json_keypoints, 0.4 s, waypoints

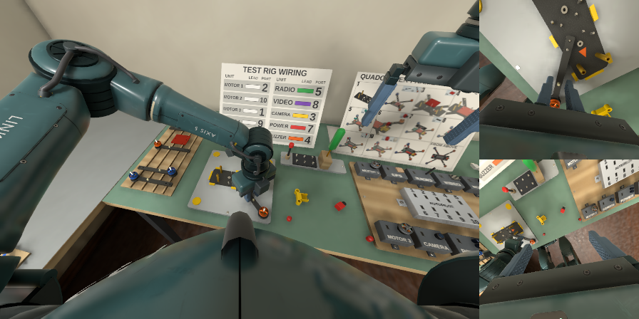R 330 -285 315, 0 -1 -100, -43 -90 1, 110. L 356 -37 40, 1 0 -100, 54 -84 0, 24. Base. Head 0 48. Camera 108 0 477, 67 0 -74, 0 -100 0
{"right": {"points": [330.0, -283.6, 435.2, 357.9, -225.8, 314.7, 302.5, -343.4, 315.6]}, "left": {"points": [355.0, -37.6, 160.2, 367.8, -55.9, 40.2, 344.1, -18.9, 40.1]}, "base": [0.0, 0.0, 0.000], "head": [0.001, 0.837]}

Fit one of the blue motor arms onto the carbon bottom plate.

{"right": {"points": [329.8, -283.7, 435.3, 357.6, -225.9, 314.8, 302.2, -343.5, 315.7]}, "left": {"points": [367.4, 27.2, 194.1, 371.9, 1.3, 74.1, 365.2, 53.7, 74.1]}, "base": [-0.3, -0.1, 0.000]}
